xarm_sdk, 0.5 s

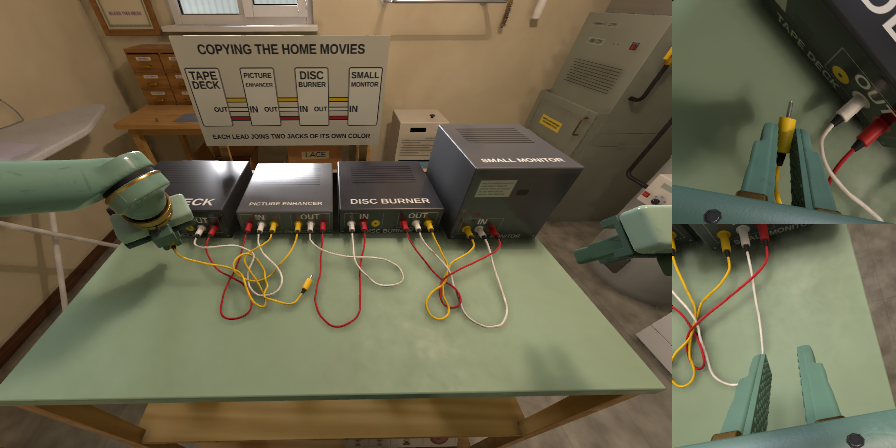R 427 -378 174, 45 -1 -89, 0 -100 1, 22. L 555 344 72, 34 27 -90, 61 -79 -1, 12. Base. Head 0 41. Camera 178 0 453, 75 0 -66, 0 -100 0
right.set_servo_cartesian([426.7, -378.0, 173.6, 179.2, -26.5, 0.5])
right.set_gripper_position(173)
left.set_servo_cartesian([555.4, 344.3, 71.8, -179.2, -25.8, 37.3])
left.set_gripper_position(90)
base.move(0.0, 0.0, 0.0)
head.move(0.0, 41.4)

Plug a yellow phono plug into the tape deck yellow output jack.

right.set_servo_cartesian([426.7, -377.9, 173.6, 179.2, -26.5, 0.5])
left.set_servo_cartesian([580.1, 349.8, 66.5, -179.7, -26.1, 7.4])
left.set_gripper_position(3)
